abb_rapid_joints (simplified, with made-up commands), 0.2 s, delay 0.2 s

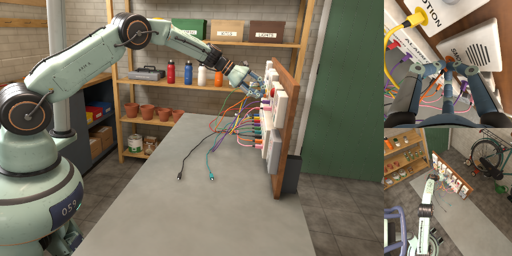R joints -49 47 59 110 -48 -31, 625 482 244, 85 -2 -53, 25 -87 43, 4, tips 0 -13 146, 4 2 145, -11 7 146. Torso joints 291. Base. Camera 563 -560 477, -19 91 -36, 98 21 3
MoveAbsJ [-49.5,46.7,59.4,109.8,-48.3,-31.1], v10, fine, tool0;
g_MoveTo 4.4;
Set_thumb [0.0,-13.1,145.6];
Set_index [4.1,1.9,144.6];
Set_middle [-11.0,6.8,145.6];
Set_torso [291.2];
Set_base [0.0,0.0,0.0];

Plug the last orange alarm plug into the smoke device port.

MoveAbsJ [-48.9,48.0,57.5,110.4,-48.1,-32.1], v40, fine, tool0;
g_MoveTo 0.0;
Set_thumb [-1.0,-0.6,138.6];
Set_index [-1.5,-2.1,141.7];
Set_middle [2.1,-4.2,136.6];
